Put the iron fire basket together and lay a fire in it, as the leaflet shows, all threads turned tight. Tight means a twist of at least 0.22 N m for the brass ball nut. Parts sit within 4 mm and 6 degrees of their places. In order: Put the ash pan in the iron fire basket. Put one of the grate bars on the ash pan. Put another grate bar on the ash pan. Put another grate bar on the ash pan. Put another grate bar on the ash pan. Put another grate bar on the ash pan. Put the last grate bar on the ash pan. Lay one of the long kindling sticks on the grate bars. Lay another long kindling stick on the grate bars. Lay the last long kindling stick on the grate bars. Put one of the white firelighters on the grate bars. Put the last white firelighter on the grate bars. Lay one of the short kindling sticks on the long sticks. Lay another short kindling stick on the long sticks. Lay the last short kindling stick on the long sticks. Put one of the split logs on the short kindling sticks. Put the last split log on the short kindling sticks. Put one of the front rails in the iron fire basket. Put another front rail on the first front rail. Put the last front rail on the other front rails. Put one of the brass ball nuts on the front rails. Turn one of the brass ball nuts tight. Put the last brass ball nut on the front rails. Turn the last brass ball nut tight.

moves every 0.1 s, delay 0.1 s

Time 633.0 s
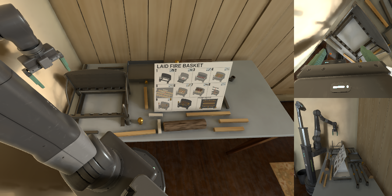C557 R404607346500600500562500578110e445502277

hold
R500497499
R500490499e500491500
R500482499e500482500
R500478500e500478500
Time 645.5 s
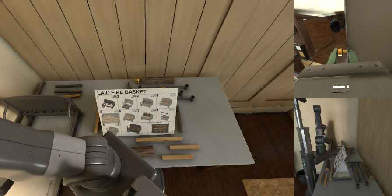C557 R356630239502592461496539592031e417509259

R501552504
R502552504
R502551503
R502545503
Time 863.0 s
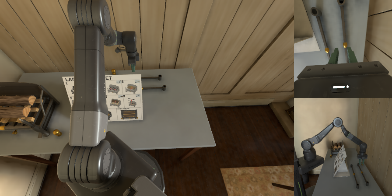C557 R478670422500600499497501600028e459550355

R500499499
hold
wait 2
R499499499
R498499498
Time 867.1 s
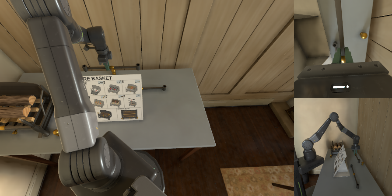C557 R432653409500600500497500600012e434532337

R451460482500500500500
R451461482
R450461482
R450461481
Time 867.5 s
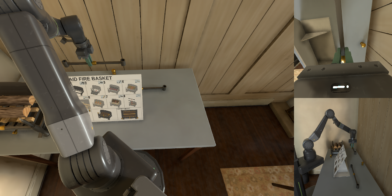C557 R411637401500600500497500600012e426525325

R450461481
R449465479
R448470476
R447477471
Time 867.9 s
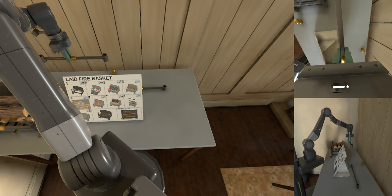C557 R389622393500600500497500600012e420521315

R447483467
R449491463500500500500
R450499461
R452506459
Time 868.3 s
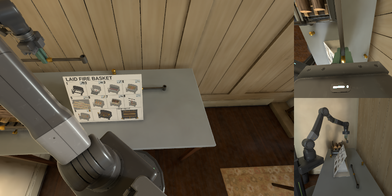C557 R367617379500600500497500600012e412520307

R454512457
R456514456
R457515457
R457515457500500500500
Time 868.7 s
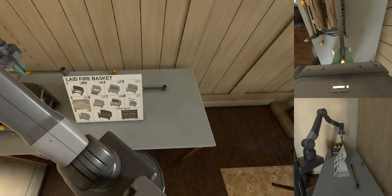C557 R347623360500600500497500600012e403522300

R457516457
R456515457
R456516457
R457515457
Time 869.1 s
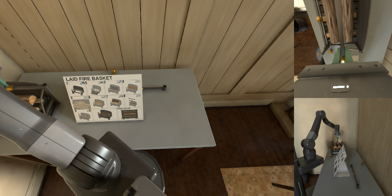C557 R327631342500600500498500600012e391528293

R458515458
R458515459500500500500
R460514461
R469510470
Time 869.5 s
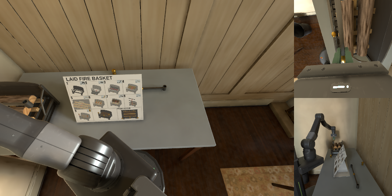C557 R309638324500600500498500600012e380536286

R480506480
R492501491
R499498498
hold
